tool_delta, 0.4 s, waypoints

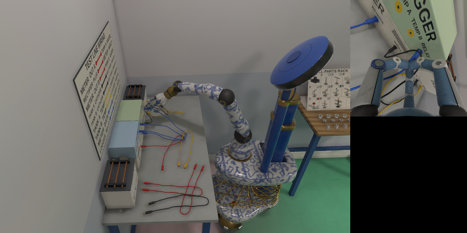R -198 995 1327, -76 65 -4, -37 -39 84, 0, tips 0 -7 133, 6 4 131, -7 6 134. Base. Camera 1134, -2 63 78, 100 3 0

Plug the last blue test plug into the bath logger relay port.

R500502506500500500500t500512491i488493490m515489486 B500500500
